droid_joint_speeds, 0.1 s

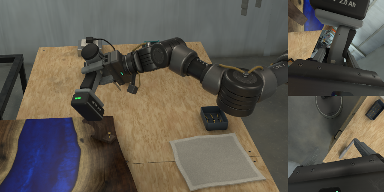R joints 156 -6 -116 96 -41 61 -155, 385 49 340, 0 0 -100, 0 100 0, 110. L joints 133 86 -124 97 -39 -37 47, 580 726 254, 78 51 -37, 6 52 85, 59. Torso joints 776. Camera -240 1454 851, 54 -66 -52, -77 -64 0

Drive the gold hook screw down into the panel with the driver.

[0.00, 0.00, 0.00, 0.00, 0.00, 0.00, 0.00, 0.00, -0.23, 0.58, -0.01, 0.20, 1.38, 0.03, -1.91, 0.55, 0.001]
